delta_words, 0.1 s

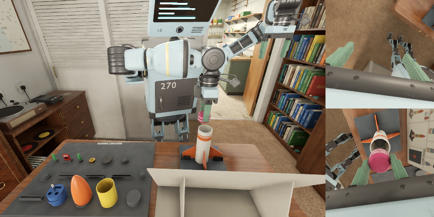R 153 280 495, 0 100 1, -5 1 -100, 45. L 511 101 732, 0 100 0, -97 0 -23, 110. Base. Camera 521, -1 45 89, 100 2 0

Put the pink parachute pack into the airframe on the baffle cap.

R right 9 down 16 near 4 cw 1 close 5 L left 1 B500500500
